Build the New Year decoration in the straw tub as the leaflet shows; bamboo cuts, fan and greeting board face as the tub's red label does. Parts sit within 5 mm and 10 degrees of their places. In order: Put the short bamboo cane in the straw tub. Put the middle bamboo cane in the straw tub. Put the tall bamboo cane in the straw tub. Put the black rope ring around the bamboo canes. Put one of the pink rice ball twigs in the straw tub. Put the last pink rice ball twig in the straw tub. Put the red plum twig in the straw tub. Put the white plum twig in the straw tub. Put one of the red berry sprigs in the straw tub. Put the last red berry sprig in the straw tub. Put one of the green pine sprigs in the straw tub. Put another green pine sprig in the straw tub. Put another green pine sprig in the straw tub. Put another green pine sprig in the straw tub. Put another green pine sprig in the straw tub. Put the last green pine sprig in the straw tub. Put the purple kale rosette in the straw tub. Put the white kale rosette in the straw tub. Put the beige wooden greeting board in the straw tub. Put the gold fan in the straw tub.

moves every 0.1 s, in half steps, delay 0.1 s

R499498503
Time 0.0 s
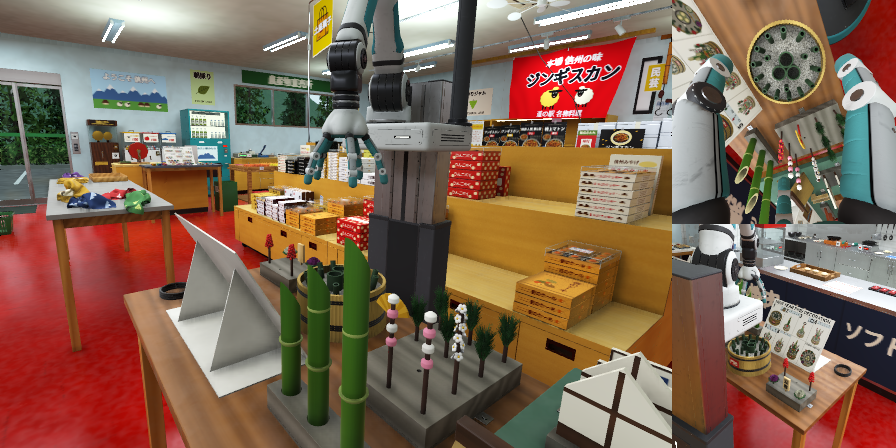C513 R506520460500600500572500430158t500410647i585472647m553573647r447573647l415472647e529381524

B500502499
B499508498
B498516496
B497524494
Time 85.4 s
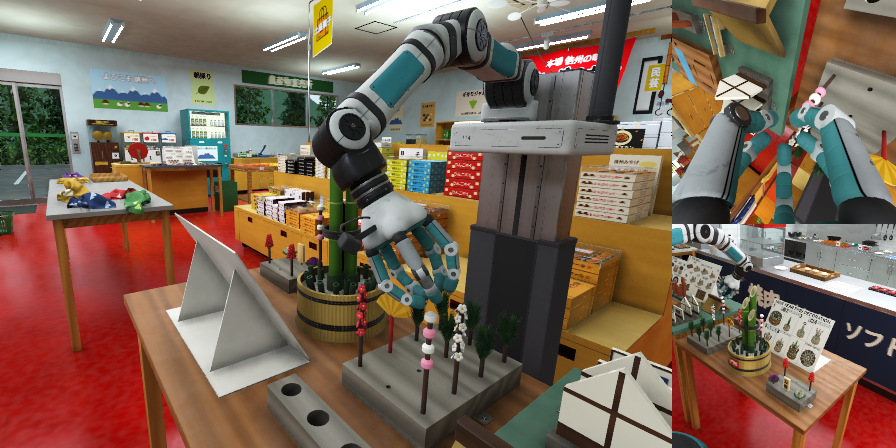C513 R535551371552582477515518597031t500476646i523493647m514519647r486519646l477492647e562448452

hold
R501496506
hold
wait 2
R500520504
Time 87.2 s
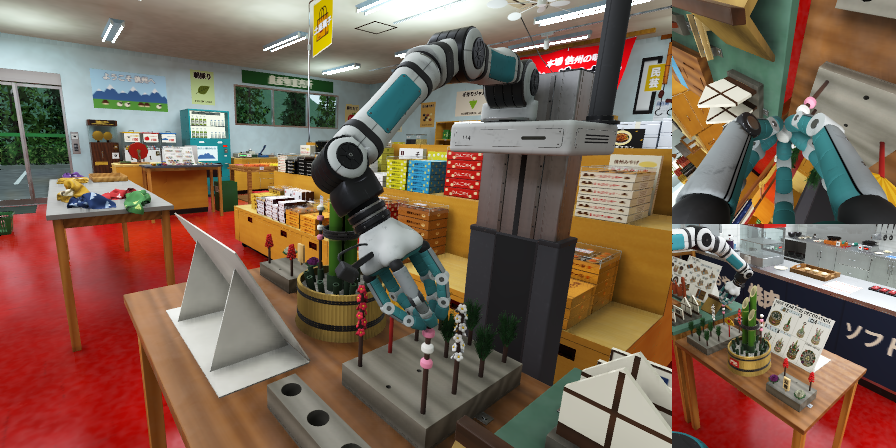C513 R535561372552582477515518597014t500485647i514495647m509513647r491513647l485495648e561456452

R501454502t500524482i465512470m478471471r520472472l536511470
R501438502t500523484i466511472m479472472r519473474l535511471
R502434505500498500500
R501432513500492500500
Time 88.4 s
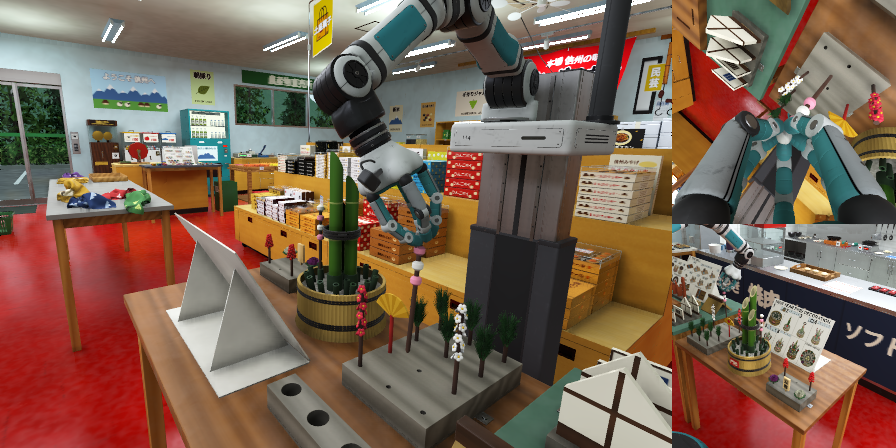C513 R534534389550586495477519595010t500487645i512496646m508510646r492511645l487496646e563428457

R495484557501462506500
R492484556501464506500
R490484557501464506500
R488484556501464506500
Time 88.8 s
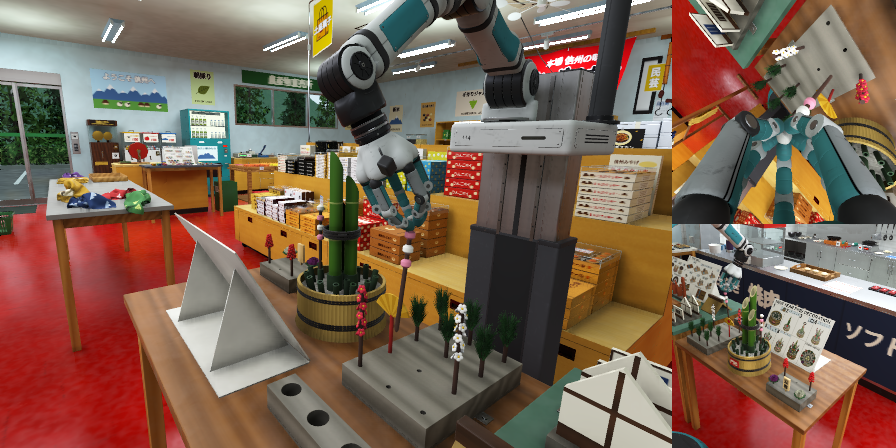C513 R533531402545589508450518585010t500487645i512496646m508510646r492511645l487496646e565421460

R486484552502462505500
R485484549502462505500
R482484548502464505500
R480484548502464505500
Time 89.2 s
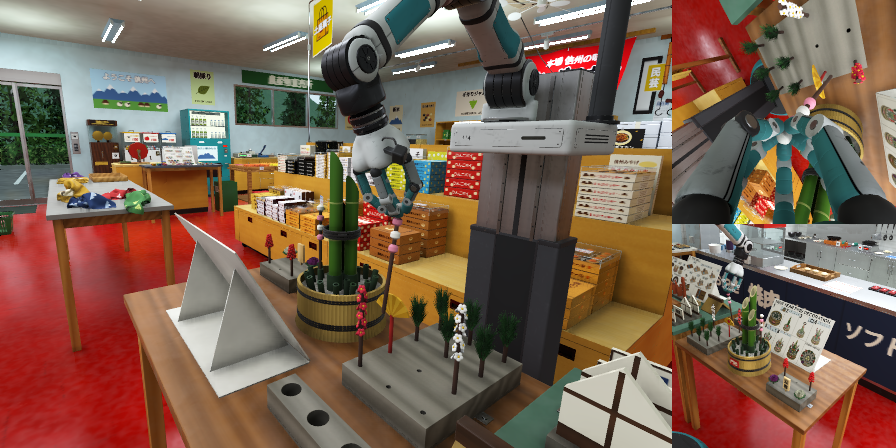C513 R529528413537591520428515567010t500487645i512496646m508510646r492511645l487496646e566416462

R480482548503462503500
R479482547505462502500
R479484547505464502500
R480486548506464499500
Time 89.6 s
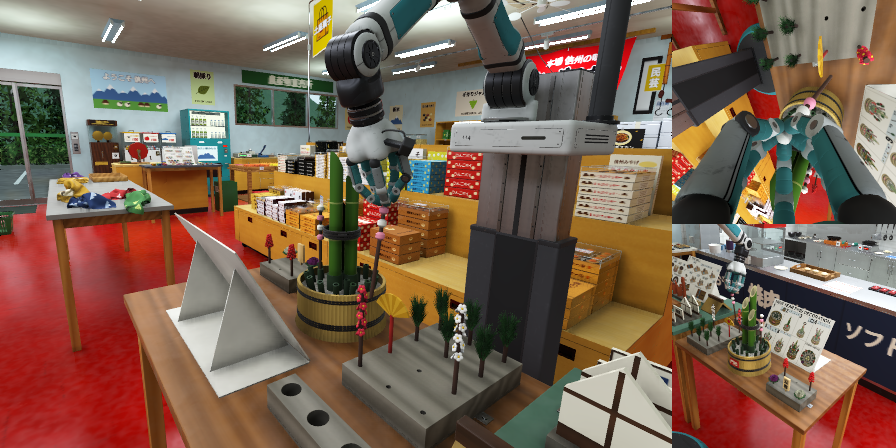C513 R524524424527591531411512544010t500487645i512496646m508510646r492511645l487496646e568412465

R479484547508464499500
R481484546508464499500
R484486547508464499500
R481486546510464498500
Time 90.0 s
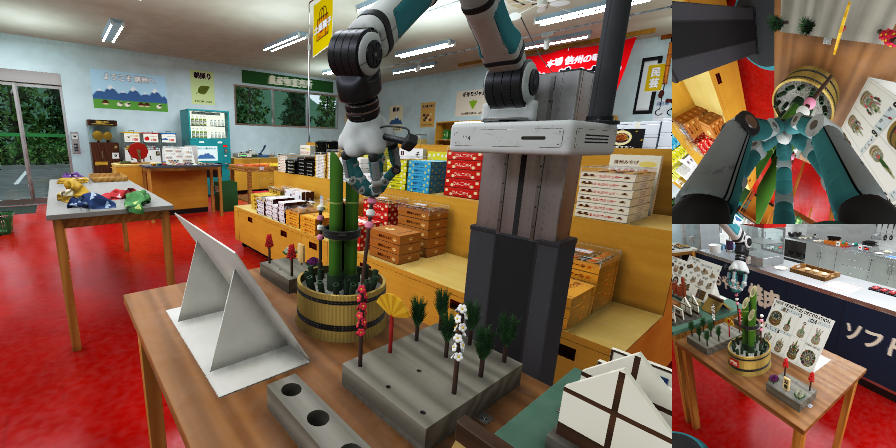C513 R519522434518589542402511519010t500487645i512496646m508510646r492511645l487496646e569408467

R481488546509464496500
R481490546509464496500
R481492546510464498500
R481494546512466497500
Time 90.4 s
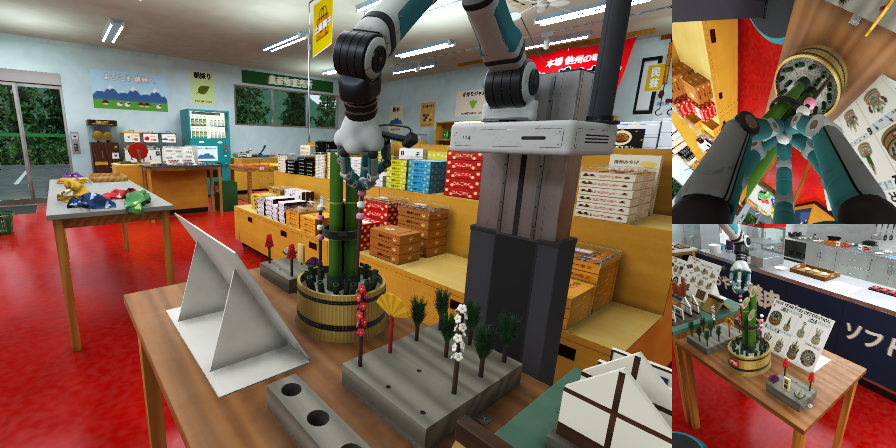C513 R515519444507585551401513492010t500487645i512496646m508510646r492511645l487496646e570405469

R482500548512468497500
R484516542509474496500
R488532532507480497500
R493538519506488499500
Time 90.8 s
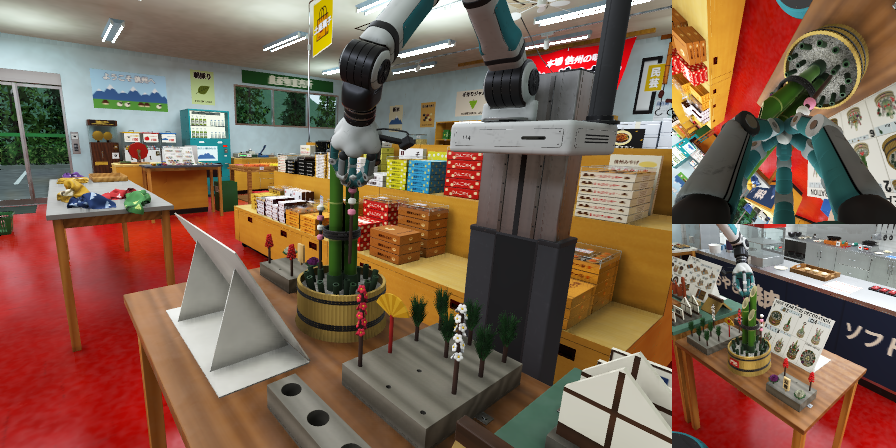C513 R510520453497581558406517471010t500487645i512496646m508510646r492511645l487496646e570404470

R497534508
R500518504
R502506504
hold
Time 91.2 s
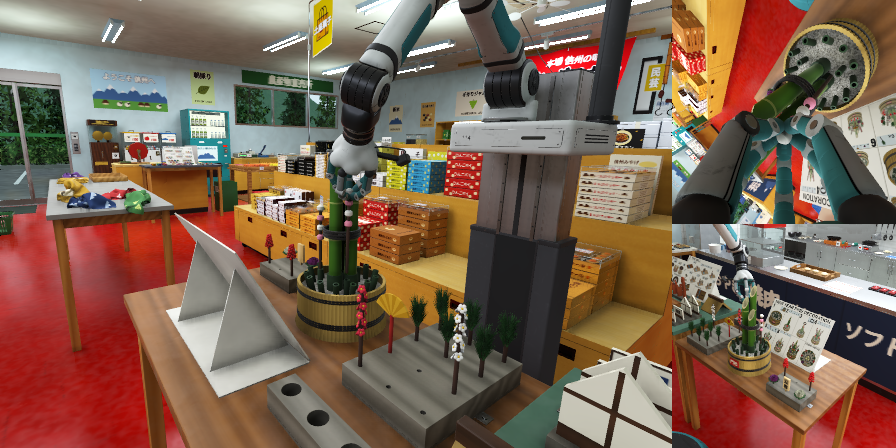C513 R509527455494579561408519466010t500487645i512496646m508510646r492511645l487496646e568408468

hold
hold
R501498497
R501498493
R501498493
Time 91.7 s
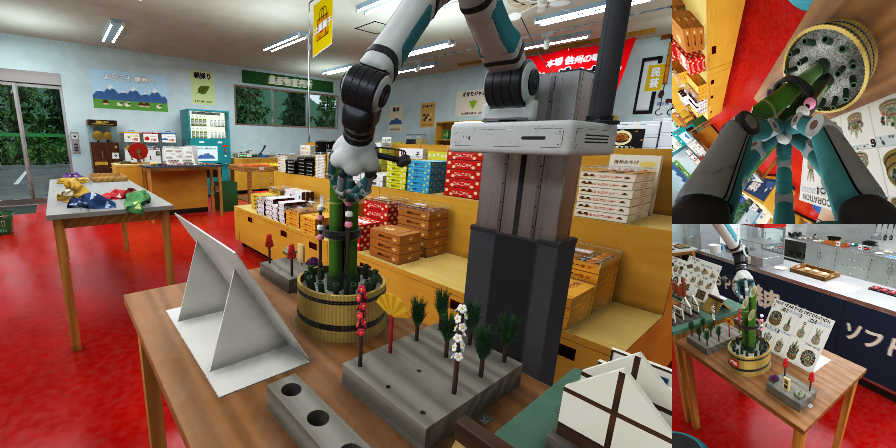C513 R509527455494579560408518466010t500487645i512496646m508510646r492511645l487496646e568408468

R501500493
R501500493
R501502497
R501506502
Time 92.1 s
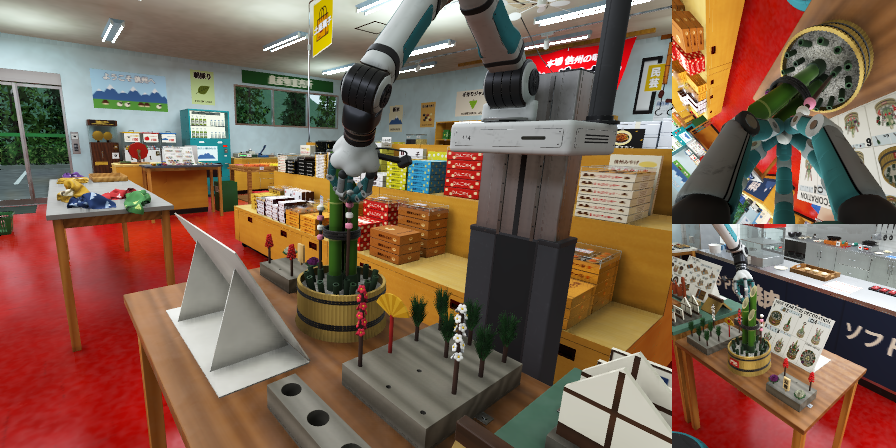C513 R509528452494579560408518466010t500487645i512496646m508510646r492511645l487496646e568409467

R502510504i468511473m478473473r519474475l534511471
R502510504
R501508502
R499508503
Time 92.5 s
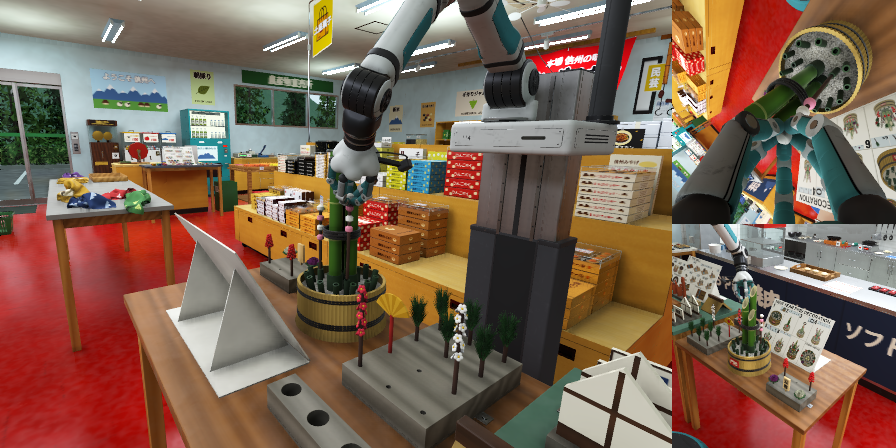C513 R509530452494579560408519466010t500487645i512496646m508511646r492511645l487496646e567410466

R500510504
R500510509
R500508509
R500508509
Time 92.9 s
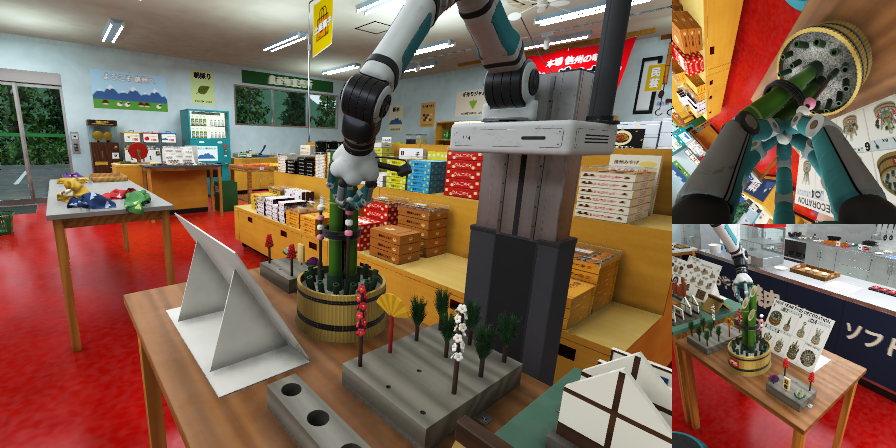C513 R509532453494579560408518466010t500487645i512496646m508511646r492511645l487496646e566412466

R500508509
R500508509
R500508509
R500508509
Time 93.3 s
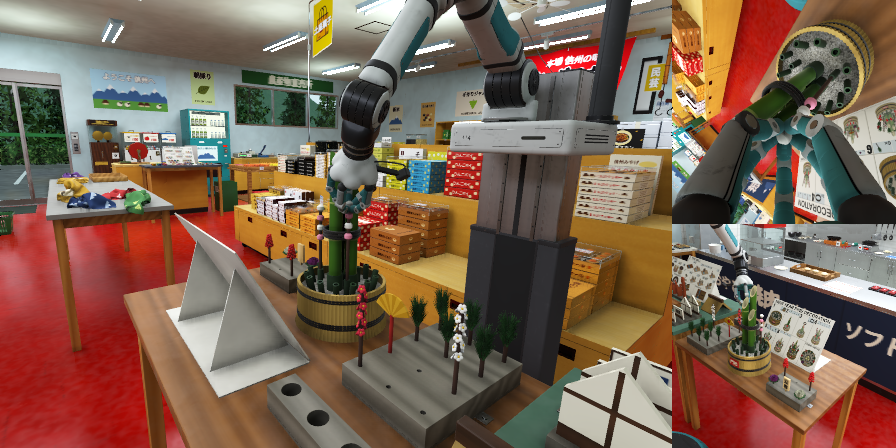C513 R509534454494580560408519466010t500487645i512496646m507511646r492511645l487496646e566412466

R500508509
R501508506
R501508506
R500508504
